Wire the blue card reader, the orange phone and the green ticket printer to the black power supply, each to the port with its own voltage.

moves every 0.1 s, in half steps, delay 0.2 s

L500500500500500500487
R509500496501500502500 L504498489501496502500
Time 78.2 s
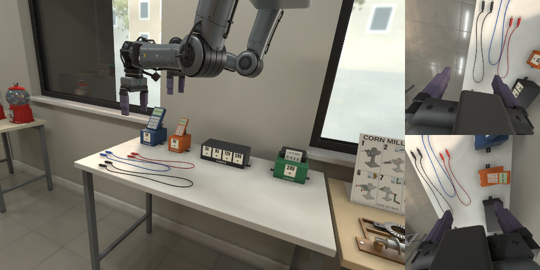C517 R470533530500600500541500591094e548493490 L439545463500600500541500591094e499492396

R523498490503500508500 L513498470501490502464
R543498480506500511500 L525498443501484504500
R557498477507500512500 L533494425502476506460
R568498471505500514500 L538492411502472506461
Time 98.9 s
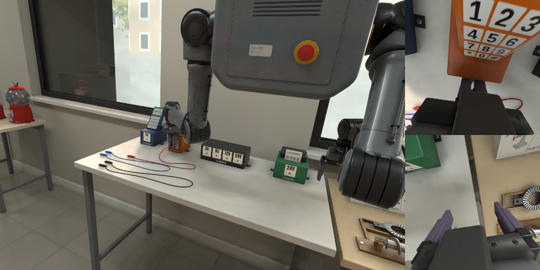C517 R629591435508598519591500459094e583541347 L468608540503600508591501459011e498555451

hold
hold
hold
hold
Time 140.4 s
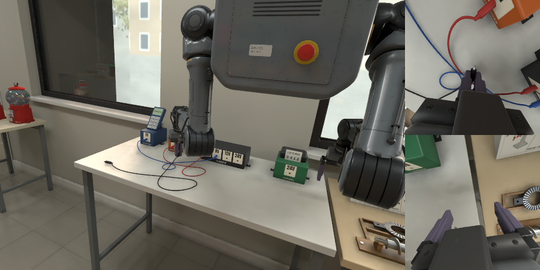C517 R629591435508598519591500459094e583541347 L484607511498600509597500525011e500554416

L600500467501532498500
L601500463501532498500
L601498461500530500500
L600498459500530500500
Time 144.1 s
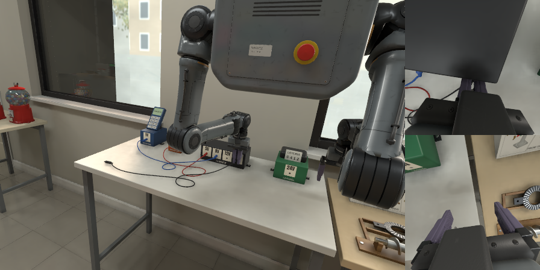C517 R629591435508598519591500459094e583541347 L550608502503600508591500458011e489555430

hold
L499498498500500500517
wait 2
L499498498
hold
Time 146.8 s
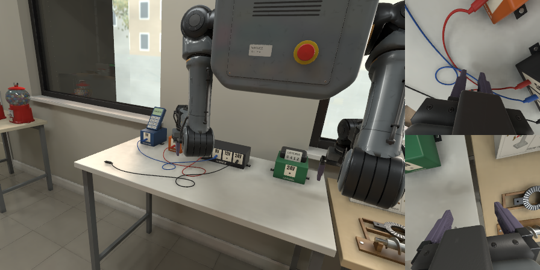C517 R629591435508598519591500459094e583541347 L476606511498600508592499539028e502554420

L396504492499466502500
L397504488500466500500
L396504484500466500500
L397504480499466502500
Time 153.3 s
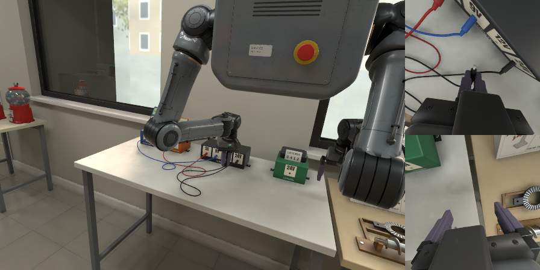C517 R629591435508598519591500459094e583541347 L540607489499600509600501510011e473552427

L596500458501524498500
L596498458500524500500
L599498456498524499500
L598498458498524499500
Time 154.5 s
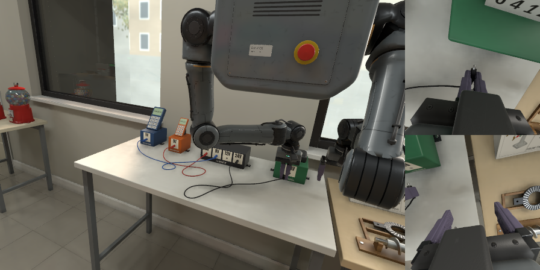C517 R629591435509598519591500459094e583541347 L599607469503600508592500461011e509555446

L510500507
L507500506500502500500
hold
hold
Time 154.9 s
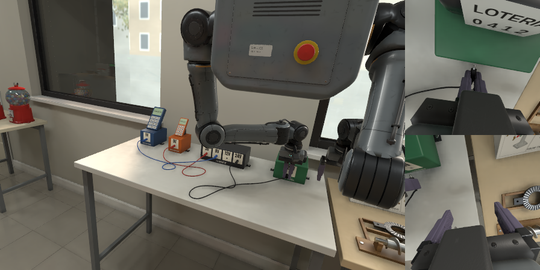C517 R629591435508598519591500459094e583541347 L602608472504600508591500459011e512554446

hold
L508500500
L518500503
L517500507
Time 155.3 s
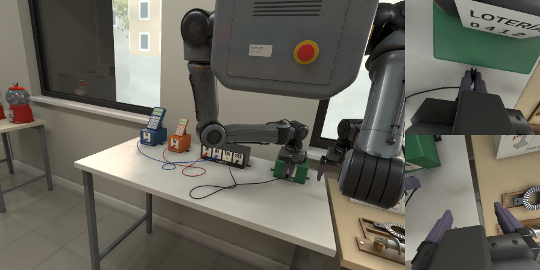C517 R629591435508598519591500459094e583541347 L603608472504600508591500458011e513554446

L510500509
L505500510
L507500512
L509500517
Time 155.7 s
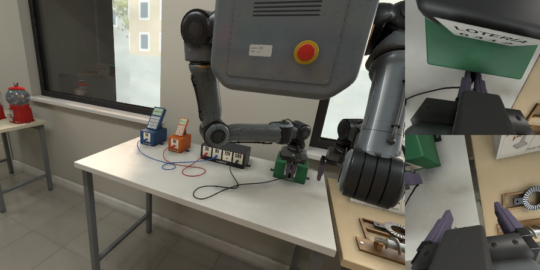C517 R629591435508598519591500459094e583541347 L605608474504600508591500458011e516554447

L510500522
L513500527
L516500532
L516500532
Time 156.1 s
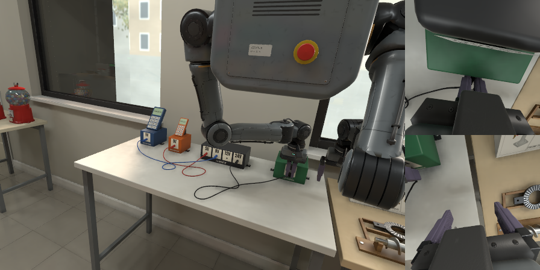C517 R629591434508598519591500459094e583541347 L606608475502600507591501458011e518553447

hold
hold
hold
L508500517
L505500510
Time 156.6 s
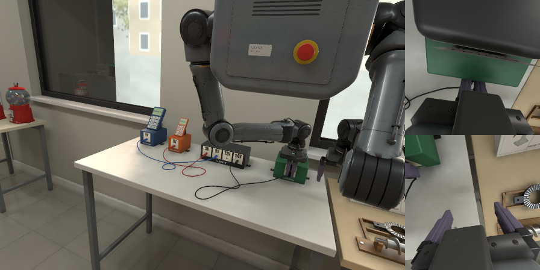C517 R629591434508598519591500459094e583541347 L606608476502600506591501458011e519553448

L501500502
L501500498
L499498498
hold
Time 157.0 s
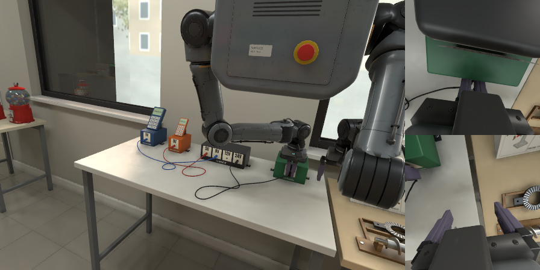C517 R629591435508598519591500459094e583541347 L606608476503600507591500458011e517553448

hold
L499498498500500500517
hold
hold
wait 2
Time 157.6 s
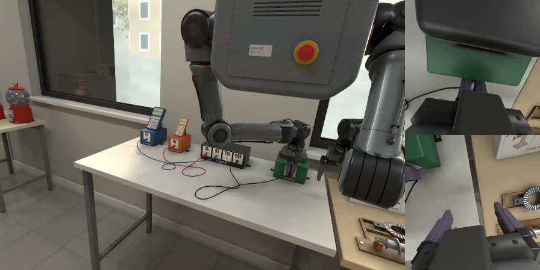C517 R629591435508598519591500459094e583541347 L606608476504600508591500458012e517553448

hold
hold
hold
L498488493
L492474485
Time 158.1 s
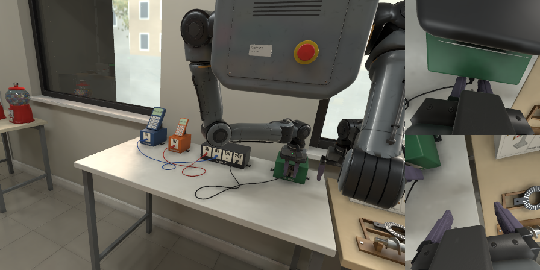C517 R629591435508598519591500459094e583541347 L606608476504600508591500458028e517553447

L478466475
L466464467
L453462455
L444460450e444508485
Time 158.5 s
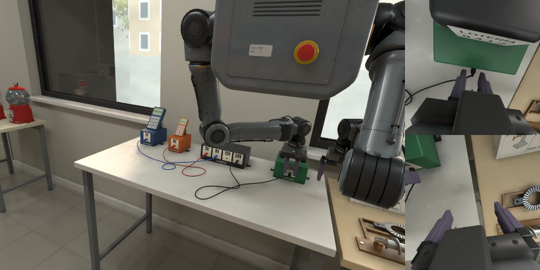C517 R629591435508598519591500459094e583541347 L603602472504600508591500458028e512554446

L445464452e448506487
L453470461e457504491
L467478471e470502495
L478486481e480500496
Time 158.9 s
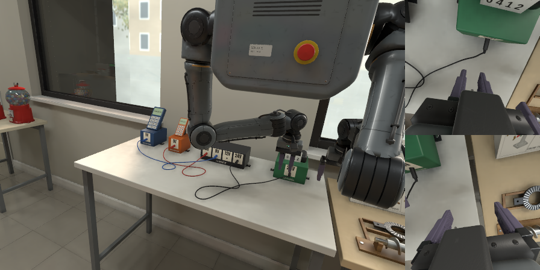C517 R629591435508598519591500459094e583541347 L591593461504600508591500458028e500556444

L487492488
L493496494
L496498499
hold
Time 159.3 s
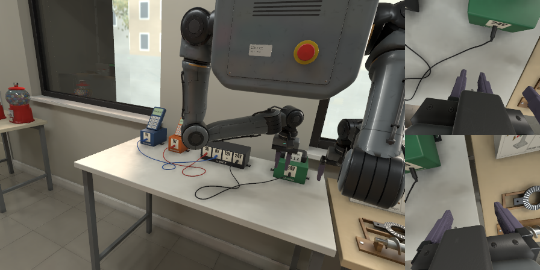C517 R629591435508598519591500459094e583541347 L587590457504600508591500458028e497556444

L500500500
hold
hold
hold
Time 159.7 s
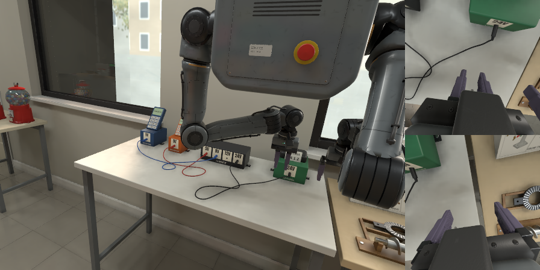C517 R629591435508598519591500459094e583541347 L587590457504600508591500458028e497556443

hold
hold
hold
hold
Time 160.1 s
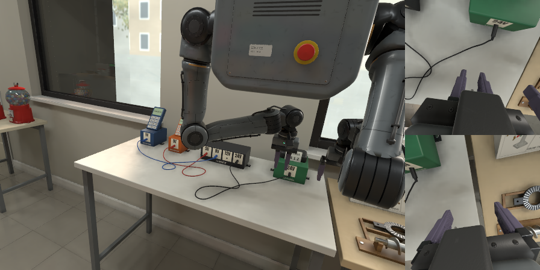C517 R629591435508598519591500459094e583541347 L587590457504600508591500458028e497556443

hold
hold
hold
hold
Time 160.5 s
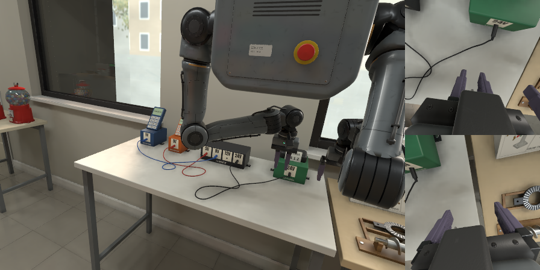C517 R629591435508598519591500459094e583541347 L587590457504600508591500458028e497556443

done
